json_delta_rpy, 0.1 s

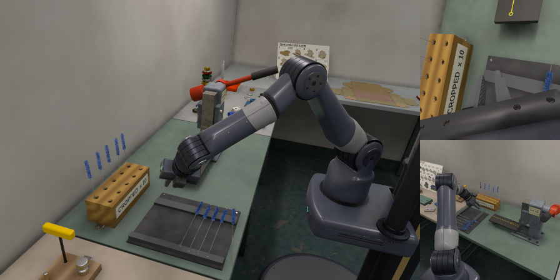R 614 224 92, 43 -40 -81, -87 -42 -25, 18. Base. Camera 330 963 660, 20 -87 -46, -96 -26 6

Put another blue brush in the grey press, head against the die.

{"arm": {"position": {"x": -10.2, "y": 3.9, "z": -2.2}, "rotation": {"roll": 2.9, "pitch": 1.8, "yaw": -2.1}}}
